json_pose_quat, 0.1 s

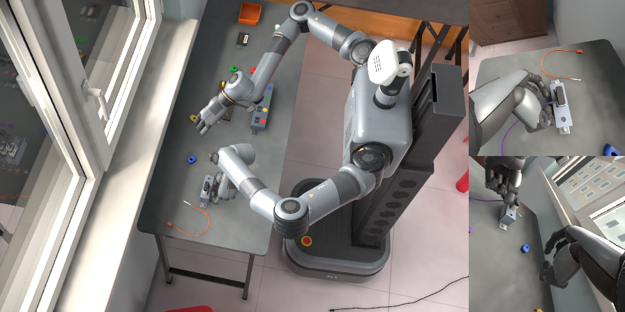R 613 -11 95, 38 7 -92, 51 82 27, 5, tips 18 31 107, 25 62 109, 6 44 75, -13 40 67. L 544 185 36, 43 -33 -84, 14 -89 43, 7, tips 17 -30 107, 25 -64 109, 6 -44 75, -13 -40 67. Base. Camera 426 1022 1776, 3 -49 -87, -99 -12 3
{"right": {"position": [0.613, -0.011, 0.095], "rotation": [0.174, 0.290, 0.937, 0.090], "gripper": 0.005, "thumb": [0.018, 0.031, 0.107], "index": [0.025, 0.062, 0.109], "middle": [0.006, 0.044, 0.075], "ring": [-0.013, 0.040, 0.067]}, "left": {"position": [0.544, 0.185, 0.036], "rotation": [0.200, 0.952, 0.118, 0.200], "gripper": 0.007, "thumb": [0.017, -0.030, 0.107], "index": [0.025, -0.064, 0.109], "middle": [0.006, -0.044, 0.075], "ring": [-0.013, -0.040, 0.067]}, "base": [0.000, 0.000, 0.000]}

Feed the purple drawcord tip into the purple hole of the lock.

{"right": {"position": [0.613, -0.011, 0.096], "thumb": [0.017, 0.031, 0.107]}, "left": {"position": [0.538, 0.184, 0.028], "rotation": [0.199, 0.936, 0.152, 0.245], "index": [0.025, -0.063, 0.108], "ring": [-0.013, -0.040, 0.066]}}
